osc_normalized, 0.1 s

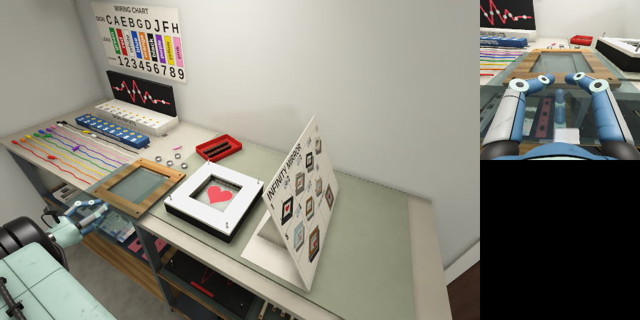R 517 396 872, 86 -51 -6, -48 -75 -46, 22, tips 0 -18 147, 15 9 147, -18 11 148. Base. Camera 9 0 1445, 79 -7 -61, -6 -100 3

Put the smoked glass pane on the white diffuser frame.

[0.009, -0.004, 0.043, -0.003, -0.005, -0.003, 0.73, 0.000, 0.000, 0.000, 0.000, 0.000, 0.000, 0.000, 0.000, 0.000, 0.000, 0.000, 0.000]
